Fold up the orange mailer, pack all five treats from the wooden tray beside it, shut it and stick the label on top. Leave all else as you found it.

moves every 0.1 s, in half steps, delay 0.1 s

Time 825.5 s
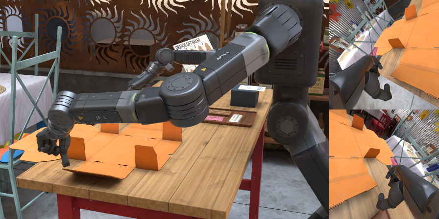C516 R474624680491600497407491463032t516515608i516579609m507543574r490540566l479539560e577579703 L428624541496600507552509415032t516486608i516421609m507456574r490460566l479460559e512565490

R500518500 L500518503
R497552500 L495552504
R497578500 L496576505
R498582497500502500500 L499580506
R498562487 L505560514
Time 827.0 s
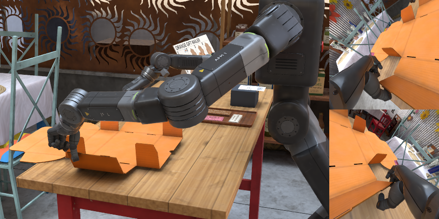C516 R469623665491600497407491464032t516515608i516579609m506543574r490540566l479539560e569582696 L432623557495600507552509415032t515486609i516421609m507456574r490460566l479460559e510565493

R482448441 L522448561
R491470467 L513470535t500500499
R507502512 L500502490e498494497
R519534550 L486532451t501499499
R523548562m501499500 L481546437
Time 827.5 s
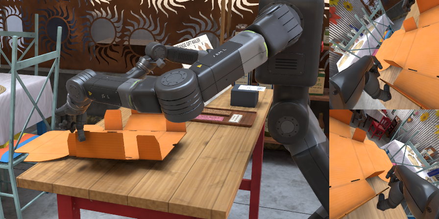C516 R466617659492600497407491464032t515514608i516579609m506544574r490540566l479539560e567582695 L434617563496600507552508415033t515486608i516421609m507456574r490460566l479460559e509563492

R523548565 L481546437
R524544567e532496524 L480542435
R526526560500498500500 L485524439500502500500
R531502549500494500500 L496500446500506500500
R534472532500490500500 L509472459500510500500
